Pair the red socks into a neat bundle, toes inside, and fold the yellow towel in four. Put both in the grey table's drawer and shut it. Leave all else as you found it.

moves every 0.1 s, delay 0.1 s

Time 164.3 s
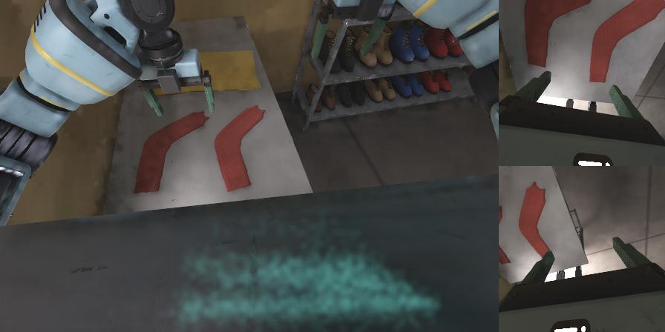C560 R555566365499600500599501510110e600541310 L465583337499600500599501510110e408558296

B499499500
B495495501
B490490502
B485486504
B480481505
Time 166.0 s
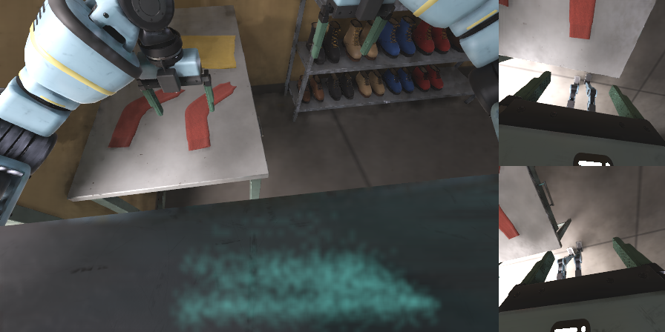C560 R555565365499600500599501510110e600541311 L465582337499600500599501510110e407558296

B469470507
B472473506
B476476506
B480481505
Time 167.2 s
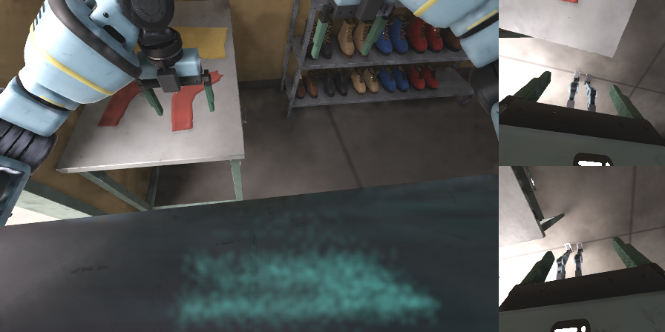C560 R556565365499600500599501510110e601541311 L465582337499600500599501510110e408558297

B515483500
B518480501
B521477501
B523474500
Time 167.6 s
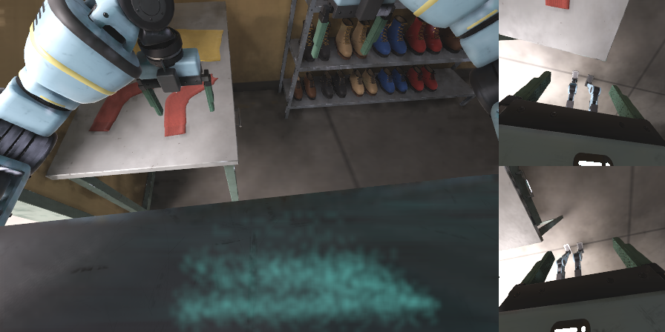C560 R555565365499600500599501510110e600541311 L465582337499600500599501510110e408558296

B525472500
B528470500
B530467500
B531466500
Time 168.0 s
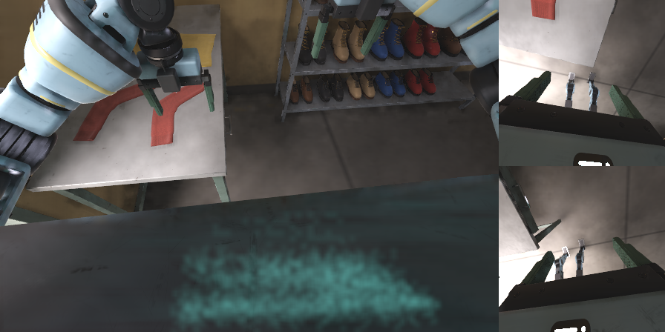C560 R555565365499600500599501510110e601541313 L465582337499600500599501510110e409558298

B532464501
B534463501
B535462500
B535461500
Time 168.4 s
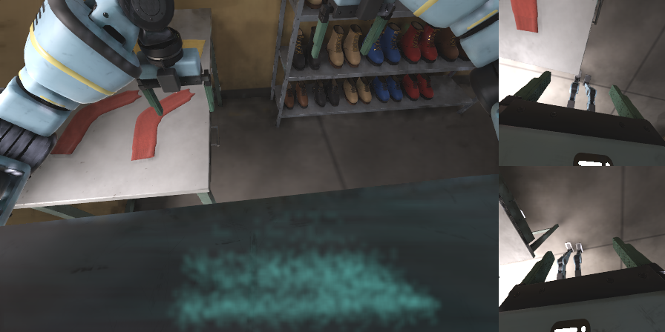C560 R555565365499600500599501510110e602541313 L465582337499600500599501510110e409558298

B535461500
B535461501
B535462501
B535462500
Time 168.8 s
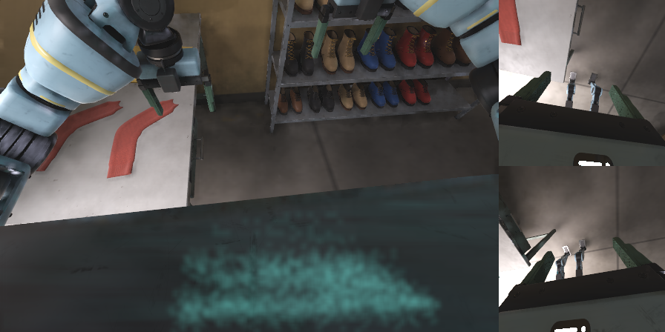C560 R555565365499600500599501510110e600541311 L465582337499600500599501510110e407558296

B534463500
B532465500
B530466501
B529468500
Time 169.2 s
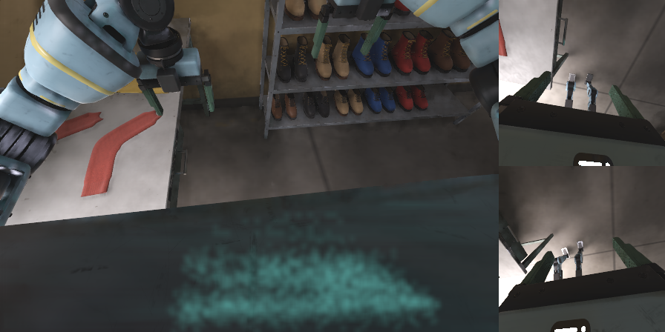C560 R555565365499600500599501510110e600541310 L465583337499600500599501510110e407558296

B527470500
B525473500
B523475501
B520478500
